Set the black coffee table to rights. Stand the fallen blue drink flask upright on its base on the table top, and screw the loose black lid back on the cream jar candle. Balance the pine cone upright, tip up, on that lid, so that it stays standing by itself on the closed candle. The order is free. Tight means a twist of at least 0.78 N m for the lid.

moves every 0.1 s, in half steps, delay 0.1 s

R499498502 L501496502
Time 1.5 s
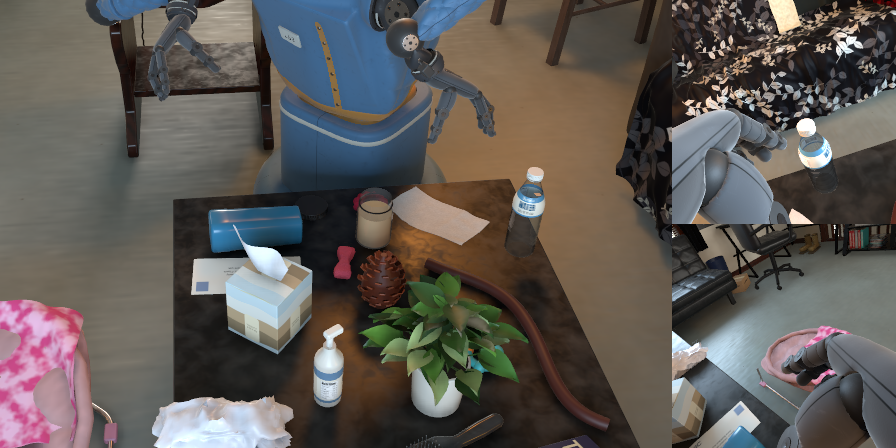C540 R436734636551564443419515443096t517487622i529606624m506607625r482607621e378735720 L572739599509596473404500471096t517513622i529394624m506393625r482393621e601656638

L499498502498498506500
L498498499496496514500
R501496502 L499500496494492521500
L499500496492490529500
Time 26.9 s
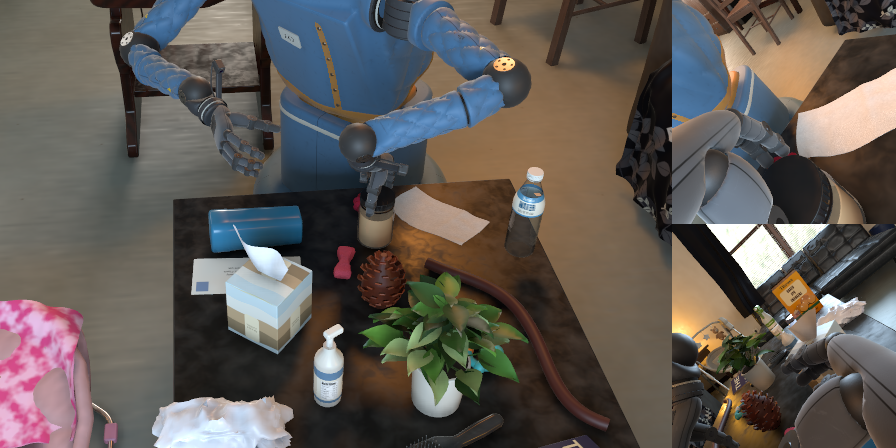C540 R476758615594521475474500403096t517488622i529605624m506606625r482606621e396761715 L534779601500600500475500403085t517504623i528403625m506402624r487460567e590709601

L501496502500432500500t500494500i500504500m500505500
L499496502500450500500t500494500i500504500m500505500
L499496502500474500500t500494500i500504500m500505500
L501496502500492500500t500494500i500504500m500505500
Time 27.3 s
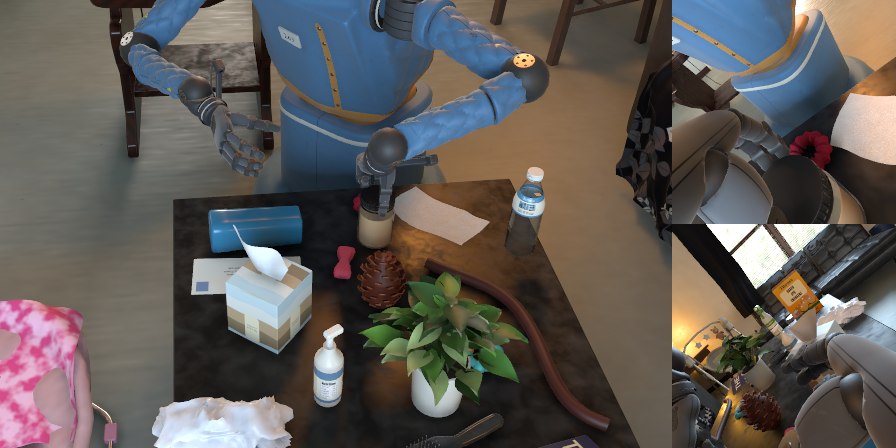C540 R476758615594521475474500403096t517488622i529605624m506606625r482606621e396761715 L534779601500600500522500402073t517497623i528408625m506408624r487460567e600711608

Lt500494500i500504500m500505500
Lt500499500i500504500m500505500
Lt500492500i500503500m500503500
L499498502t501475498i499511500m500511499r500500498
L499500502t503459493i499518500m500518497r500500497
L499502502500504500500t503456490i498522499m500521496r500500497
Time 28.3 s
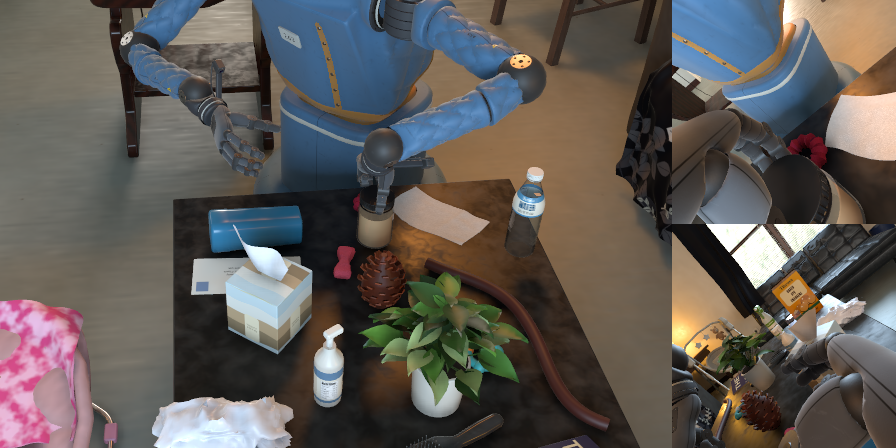C540 R476758615594521475474500403096t517488622i529605624m506606625r482606621e396760715 L534779601500600500505500400063t516491624i527412625m506412624r487460562e597710605

L499502502498588499500
L500502500498588499500r500499497
L500502500501586498500e449492474
L500502500501586498500
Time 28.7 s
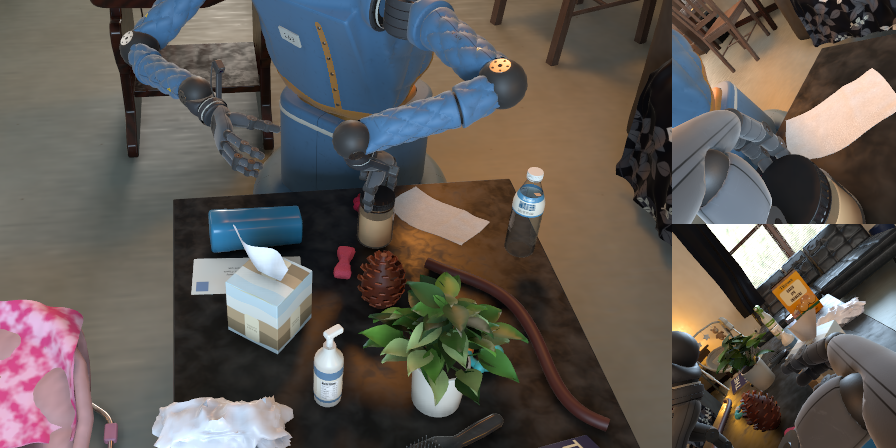C540 R476758615594521475474500403096t517488622i529605624m506606625r482606621e396760715 L534779601500600500439500421063t516491624i527411625m506412624r487459558e584709598

L498502499498588499500t506456489r500499499
L498502501500588500500
L498502501500588500500
L498502501500586500500e483494493
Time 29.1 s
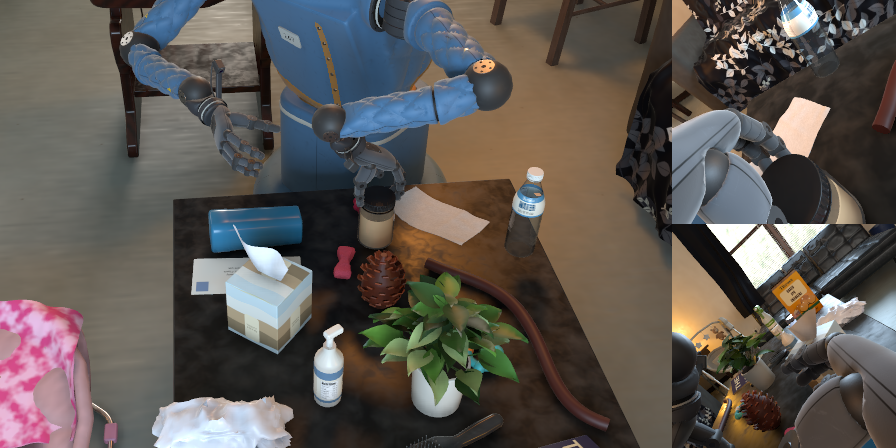C540 R476758615594521475474500403096t517488622i529605624m506606625r482606621e396760715 L534780601500600500403500474063t517491624i527411625m506412624r487458557e579709596

L498502501500586500500
L498502501500586500500
L499502504500576500500
L499502504500560500500
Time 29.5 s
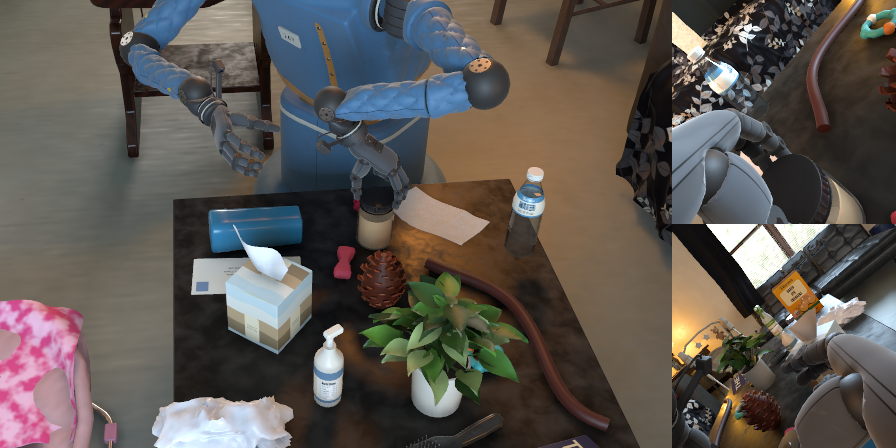C540 R476758615594521475474500403096t517488622i529605624m506606625r482606621e396760715 L533780601500600500407500536063t517491624i527411625m506412624r487458557e580708596

L499502504500534500500
hold
hold
hold
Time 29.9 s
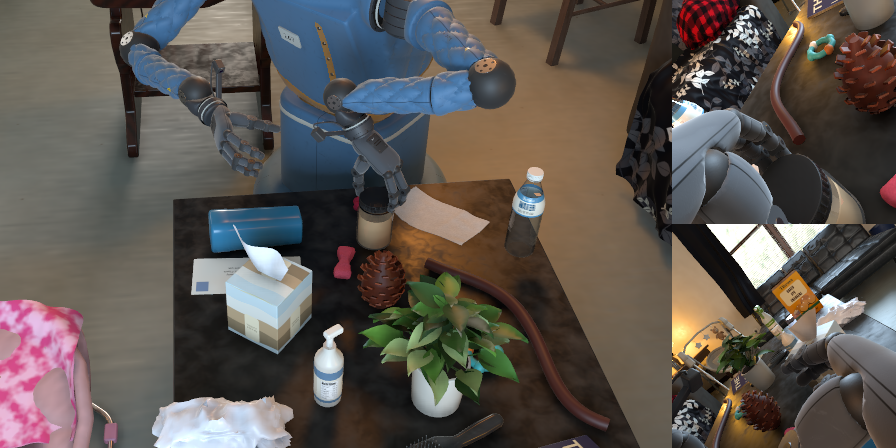C540 R476758615594521475474500403096t517488622i529605624m506606625r482606621e396760715 L533780601500600500416500554063t517491624i527411625m506412624r487458557e582708597

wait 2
L501484504e498488499
L496464505500500500500
L479444507498492499500
L460432510500484500500e446452485
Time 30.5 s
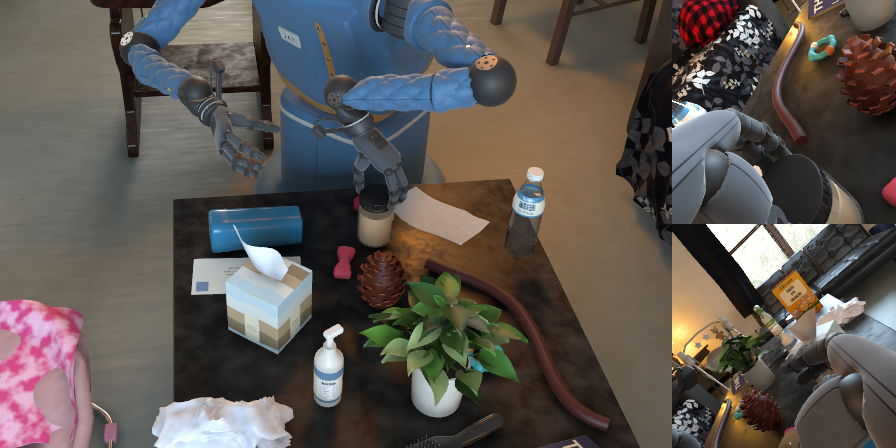C540 R476758615594521475474500403096t517488622i529605624m506606625r482606621e396760715 L533777601500600500416500554063t517491624i527411625m506412624r487458557e582706597

L443434511500476500500e420434482
R503498503 L436440516500472500500e408430487
R515510498498500493500 L433446517500472500500e410426496
R533518494495500486500 L433446517500472500500e414428506
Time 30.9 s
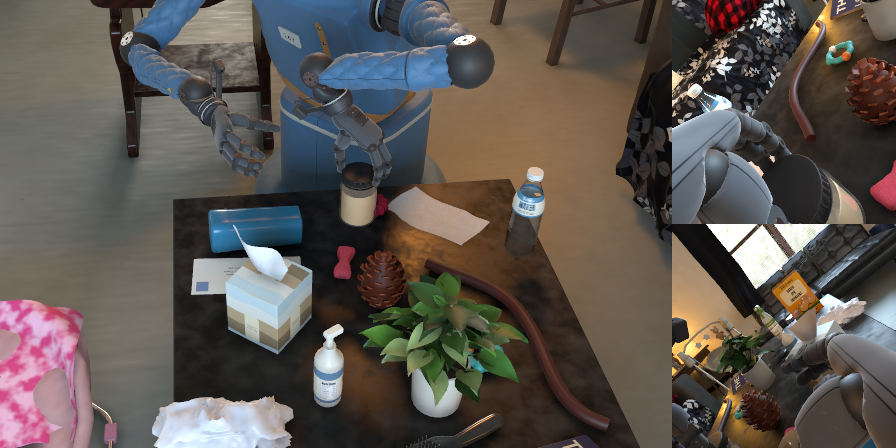C540 R476759615594521475474500403096t517488622i529605624m506606625r482606621e396761715 L522764603500600500408500540063t517491624i527411625m506412624r487458557e567694594

R544526491496500484500 L431448517500470500500t503456489r500499499e421448508
R549528488496500484500 L429452518500472500500e425466509
R546524490497500489500 L426462519500480500500
R542516491498500491500 L428472520500488500500
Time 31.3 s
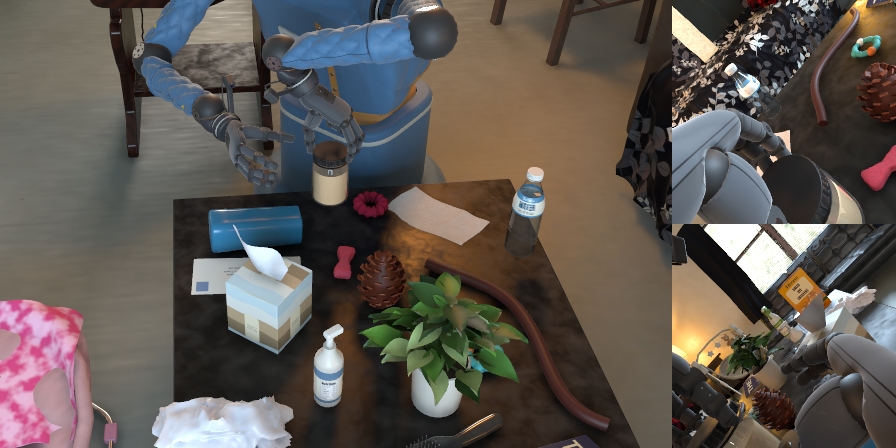C540 R486765612596509475475500403096t517488622i529605624m506606625r482606621e406768712 L505753607500600500401500517063t516491624i527411625m506412624r486457556e546680596

R541512493 L439484517499494502500e434484513
R541508493t500509502i499493501m500497500r500497500 L455492513e448480515
R537504493t500511502i499491501m500495500r500495500 L477494508e471490509
R529502493t500509501i499492501m500495500 Le488496505
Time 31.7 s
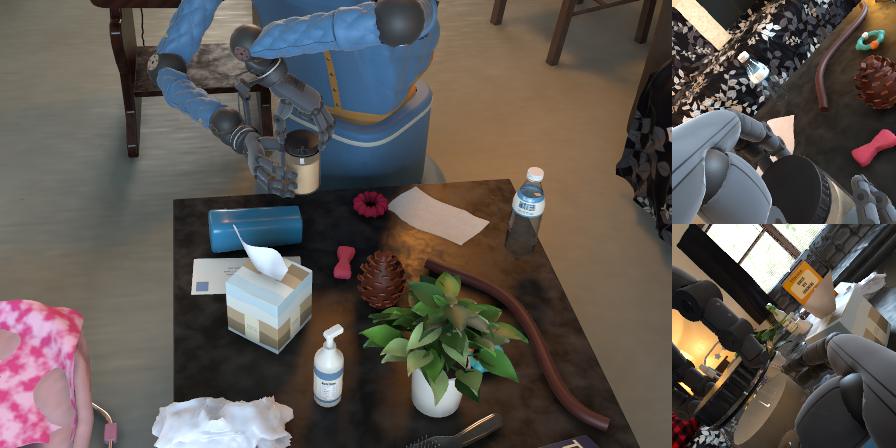C540 R494767610597506475475500403096t517490622i529603624m506605625r482605621e413771710 L493751610500600500401500512063t516491624i527411625m506412624r486457556e536677598

R517500498t500505500i499494500m500495500r500495500
Rt500504500i499495500m500495500r500495500
Rt500505500i500495500m500495500r500495500 Lt506456489
Rt500506500i500495500m500495500r500495500
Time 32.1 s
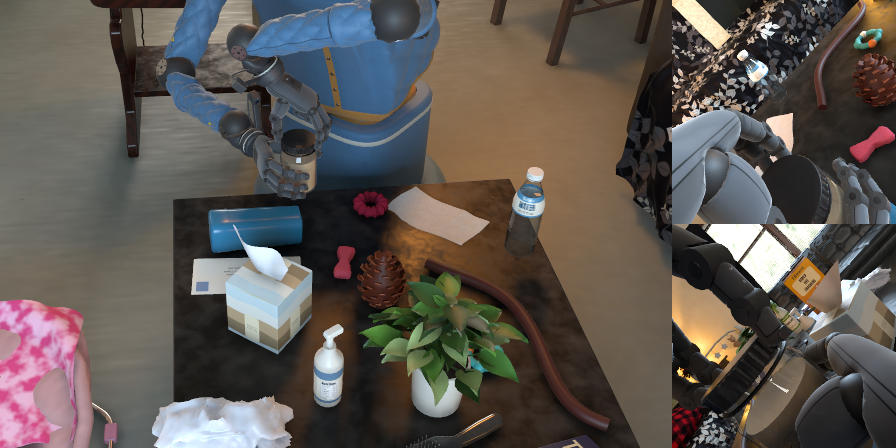C540 R498768609597506475475500403077t517501624i528592625m506598625r483597621e417773710 L493751610500600500401500513063t516491624i527411625m506412624r486457556e535676599

R499496502498500499500t500505500i500495500m500495500r500495500
Rt500505500i500495500m500495500r500495500
Rt500499500i500501500m500495500r500495500
Rt500499500m500495500r500495500
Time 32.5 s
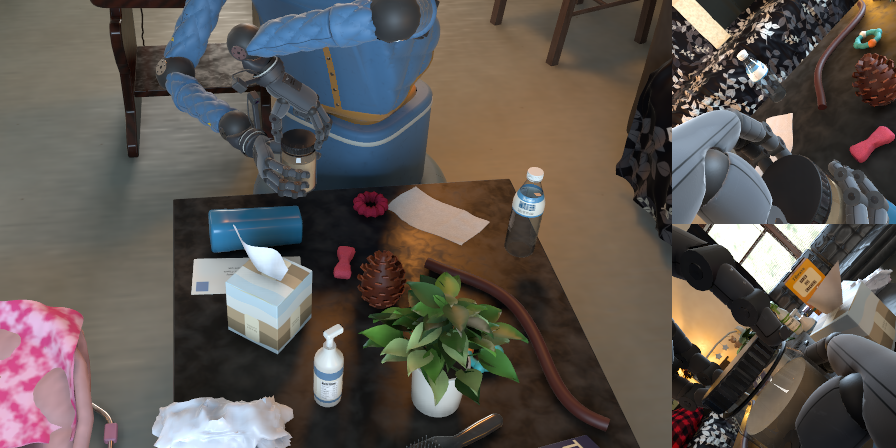C540 R498768609597505475475500403067t517506624i527587625m506592625r483591621e417773709 L493751610500600500401500513063t516491624i527411625m506412624r486457556e535676599

Ri500501500m500495500r500495500
Rm500495500r500495500
Rm500495500r500495500
Rm500495500r500495500
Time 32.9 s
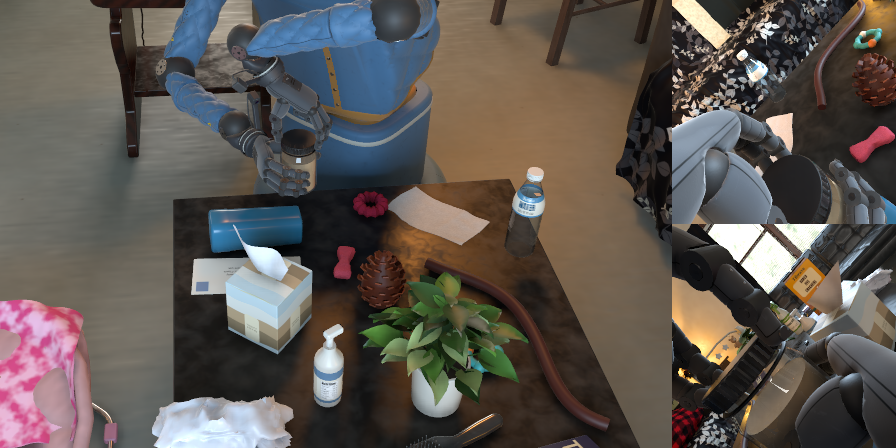C540 R498768609597505475475500403066t517505624i527589625m506586625r484586621e417773709 L493751610500600500401500513063t517491624i527411625m506412624r486457556e535676599

Rm500495500r500501500 L499494502501502498500
Rm500495500r500501500 L499494502501518498500
Rm500495500 L499494502500538500500
Rt500509500i500495500m500498499r500499500 L501494504500548500500
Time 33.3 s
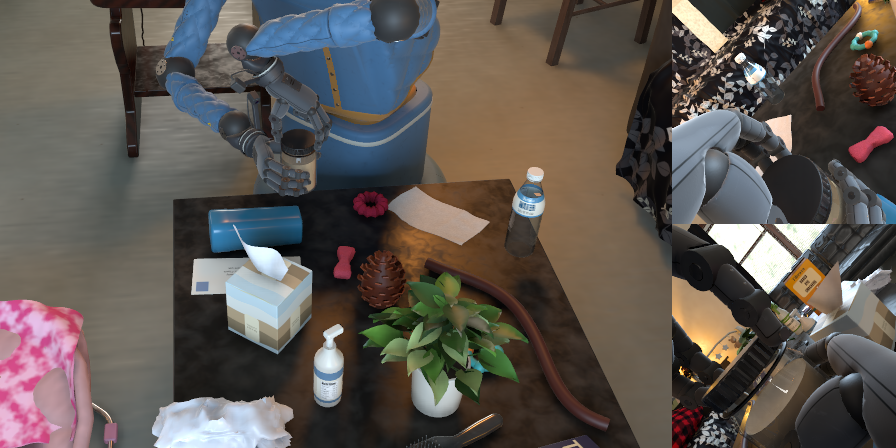C540 R498768609597505475475500403064t517504624i527589625m506580625r484585621e417773709 L493752610500600500403500522063t517491624i527411625m506412624r486457556e535676599

Rt501527498i499485500m500494499r500497500 L501492504498548499500
Rt502541493i498478498m500489497r500494500 L499494502498544499500e501494502
Rt503540491i498477497m500486496r500493499 L499494502500536500500
Rm500485496 L499494502500522500500
